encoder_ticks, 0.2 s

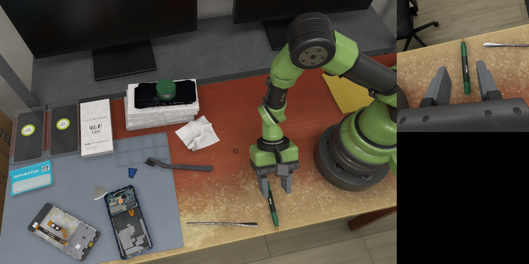R joints 15 54 128 66 47 -15, 235 53 71, 2 66 -75, 100 -4 0, 42. Camera 456 250 753, -10 -48 -87, -98 21 0
2224,2664,3503,2801,2587,1878,42

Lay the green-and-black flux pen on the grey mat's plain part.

2182,2734,3493,2930,2586,1786,38
